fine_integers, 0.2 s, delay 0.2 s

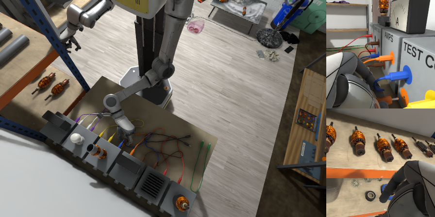R 327 -330 847, 12 17 -98, 82 -57 0, 13, tips 16 30 122, 18 72 124, 7 47 80, -11 44 71. L 653 282 829, 61 20 -77, 6 -98 -21, 0, tips 18 -40 123, 19 -62 124, 7 -49 67, -11 -47 60. Base. Camera 739 484 1720, -38 -13 -92, -49 87 8
32695,-32959,84673,-26871,-14083,-2840,1347,1631,2987,12181,1809,7184,12386,668,4725,8005,-1074,4391,7108,65327,28157,82939,-27658,213,-9440,0,1786,-3985,12263,1922,-6191,12371,690,-4927,6697,-1096,-4673,6023,0,0,0

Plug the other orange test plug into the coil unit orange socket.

32696,-32959,84670,-26878,-14089,-2849,1374,1651,2927,12185,1808,7160,12385,691,4741,7941,-1072,4399,7031,66116,28201,83004,-27762,346,-9268,0,1891,-5102,11838,2081,-5132,11834,691,-4885,6699,-1094,-4670,6031,9,3,-2
